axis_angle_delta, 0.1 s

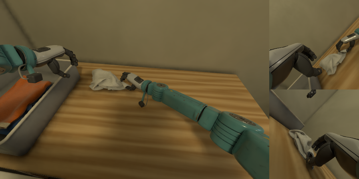R 668 109 36, 41 54 -73, 44 59 68, 40, tips 15 19 124, 21 74 125, 4 74 125. L 535 293 222, 36 -9 -93, -90 21 -37, 40, tips 15 -19 124, 21 -74 125, 4 -75 125. Base. Head 6 46. Camera 185 8 495, 69 7 -72, 10 -99 0

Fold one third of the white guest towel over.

right position: 0.5 0.6 -0.1; rotation: -0.13 -0.89 -0.45 0.1; gripper: 4.0; thumb: 0.0 0.0 0.0; index: 0.0 0.0 0.0; middle: 0.0 0.0 0.0
left position: 0.0 0.0 0.0; gripper: 4.0; thumb: 0.0 0.0 0.0; index: 0.0 0.0 0.0; middle: 0.0 0.0 0.0
base: 0.0 0.0 0.0
head: -0.1 0.0
